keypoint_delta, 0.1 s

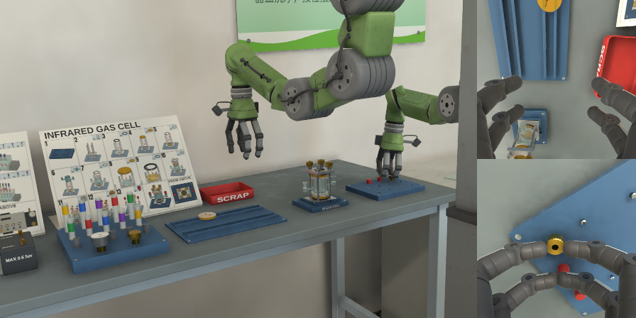R 459 439 1619, -14 99 1, -4 0 -100, 14, tips 19 -16 131, 18 14 131, -18 8 131, -18 -6 131. L 1 288 1421, 0 100 0, -45 0 89, 74, tips 19 45 146, 18 -45 147, -18 -45 146, -18 45 146. Base. Camera 467, -1 21 98, 100 5 0

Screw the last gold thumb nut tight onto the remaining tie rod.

R500500500500500486501500513t500505498i500493497m500495496r500504497 L500500500498500503502500495t500500500i500500500m500500500r500501500 B500500500
